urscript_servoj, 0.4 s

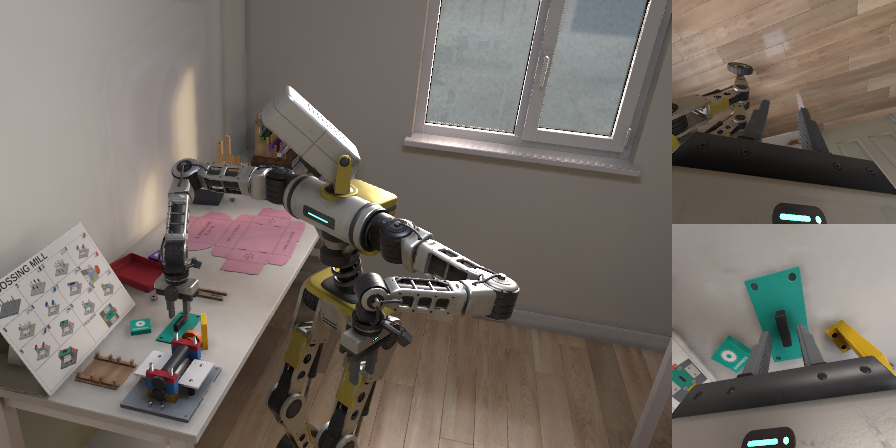R joints 88 64 -116 113 78 -65 -158, 374 -289 48, 0 0 -100, -50 87 0, 36. L joints 75 87 -66 121 95 -98 -55, 330 370 229, 0 -2 -100, 100 0 0, 40. Torso joints 442. Base. Camera 1121 989 1072, -66 -61 -44, -70 72 6
servoj([1.5356, 1.1110, -2.0171, 1.9654, 1.3574, -1.1394, -2.7561]) # right
rq_move(172) # right
servoj([1.3093, 1.5175, -1.1486, 2.1192, 1.6571, -1.7082, -0.9624]) # left
rq_move(162) # left
set_torso([0.442])
set_base([0.000, 0.000, 0.0000])

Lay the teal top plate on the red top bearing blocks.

servoj([1.4810, 1.0844, -2.0296, 1.9237, 1.3249, -1.0876, -2.7591]) # right
servoj([1.3102, 1.5174, -1.1478, 2.1190, 1.6580, -1.7093, -0.9623]) # left
set_base([0.000, 0.000, 0.0003])
